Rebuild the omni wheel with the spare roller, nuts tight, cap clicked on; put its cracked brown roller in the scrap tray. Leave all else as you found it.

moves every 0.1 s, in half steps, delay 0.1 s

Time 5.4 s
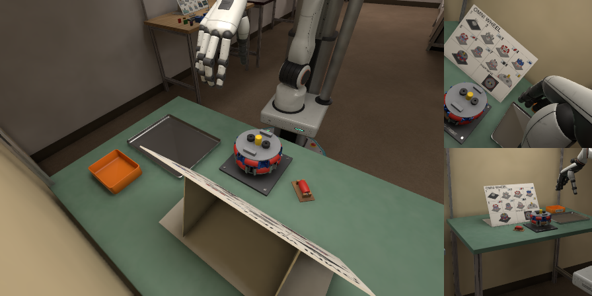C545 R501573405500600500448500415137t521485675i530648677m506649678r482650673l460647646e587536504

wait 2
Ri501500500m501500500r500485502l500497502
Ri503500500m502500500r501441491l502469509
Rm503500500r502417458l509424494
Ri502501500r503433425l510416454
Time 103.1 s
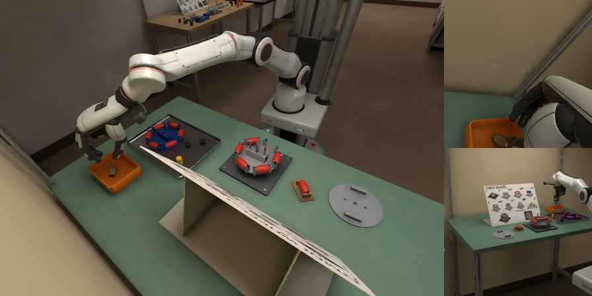C545 R406612362478597495405477480027t521542677i534589678m509590678r487558586l469557578e526572447

R594446503502502496500t500499500l501501504
R604464504502502494500t500498500i499502500m500502500r499501505l501500502
R606478504502502494500t500499500r500500503l500500502
R608490504502502494500t500498500i500502500m500502500l500499502
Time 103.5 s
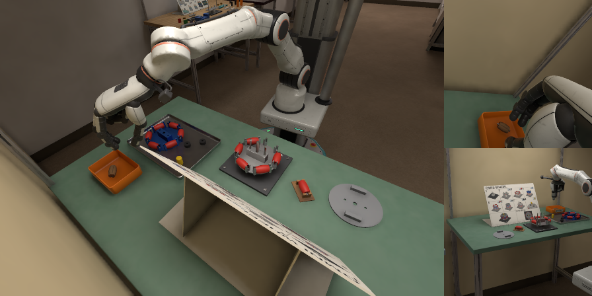C545 R427603363480598495404480481031t521540677i533592678m509592678r486557593l469557582e540556454

R610496504502502494500
R610498502504502494500t500498500i500502500m500502500l501499501
R610498500504502492500l501499501
R608500496i500502500m500502500
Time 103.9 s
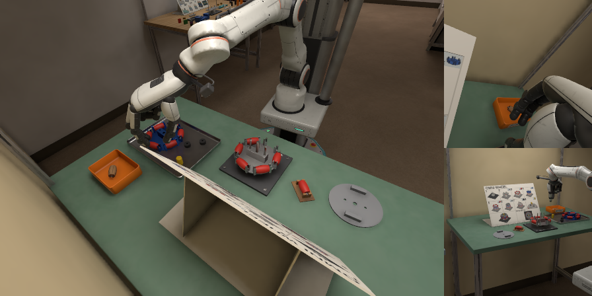C545 R451602363483598496403483483035t521538677i533594678m509594678r486557594l470556584e554547461

R608500496502502492500i500501500m500501500
R608500494502502492500
R608500490502502492500
R608502488
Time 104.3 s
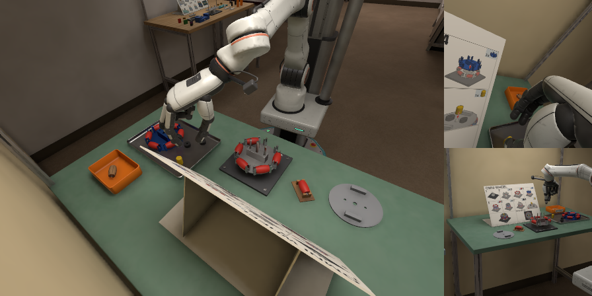C545 R475602361486599496402486484036t521538677i534595678m509595678r486557594l470555585e563542466

R608502486504502494500
R608500482502502492500
R604500478502502492500
R604498476
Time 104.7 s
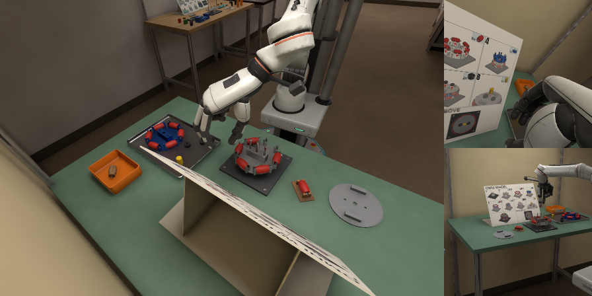C545 R495602358489599497402489485036t521538677i534595678m509595678r486557594l470555585e568541468

R604500472502500494500
R606500470502502492500
R603500468502502492500
R603504464502502492500
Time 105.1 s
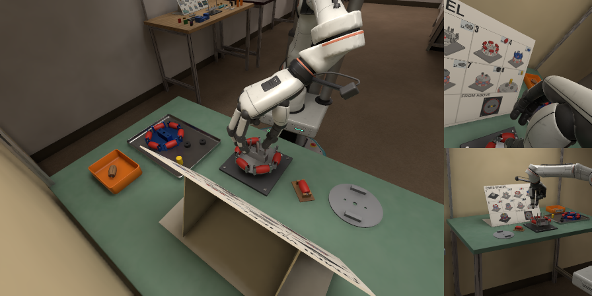C545 R521602351493600498401493487036t521538677i534595678m509595678r486557594l470555585e574542464

R601508462
R597520462502500494500
R593536463500502492500
R576558469500502492500
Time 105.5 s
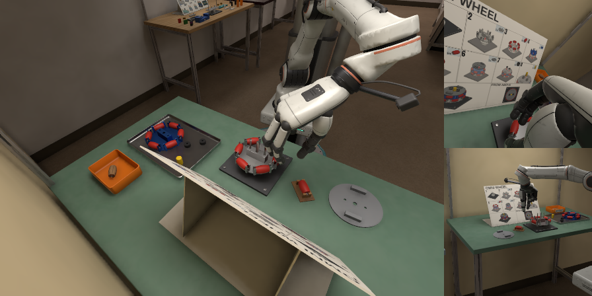C545 R542606342496600499401496489036t521538677i534595678m509595678r486557594l470555585e578545456

R556576477
R534578485500500496500
R518566494500502494500
R504540500
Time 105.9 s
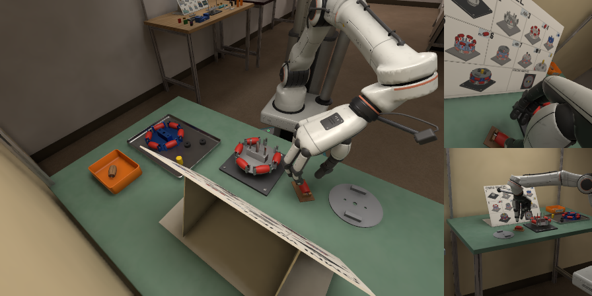C545 R551621339499600500401499489036t521538677i534595678m509595678r486557594l470555585e580548451

R498518502
hold
hold
hold
hold
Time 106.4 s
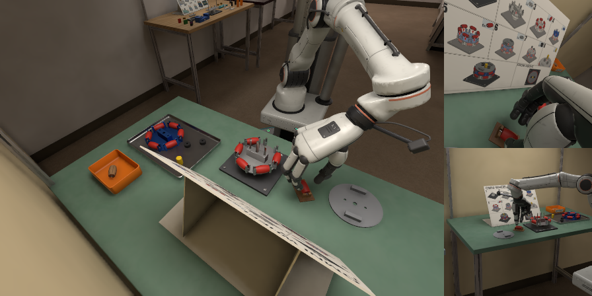C545 R551625338500600500401500490036t521538677i534595678m509595678r486557594l470555585e580548450

hold
R498498504
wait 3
R500512506500502500500t501502500i500499500m500499500
R500524508t501506498i500497499m500497499r500500498l500500498
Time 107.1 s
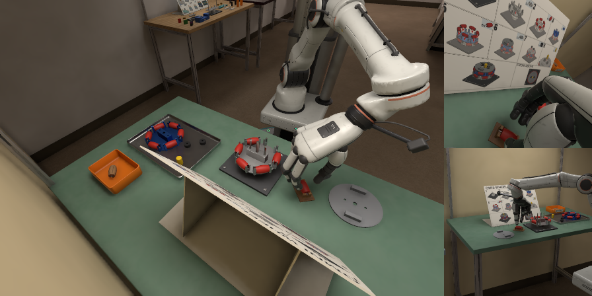C545 R551625339500600500401500490036t521538677i534595678m509595678r486557594l470555585e580548450

R502530508500502500500t500503500i500499500m500499500r500500499l501500500
R502524506t500507498i500497499m500497499r500500498l501501498
R500524506t501511498i499495499m500495499r500500496l501501496
R500522504t500497501i500500501m500500501r500500501l500500501
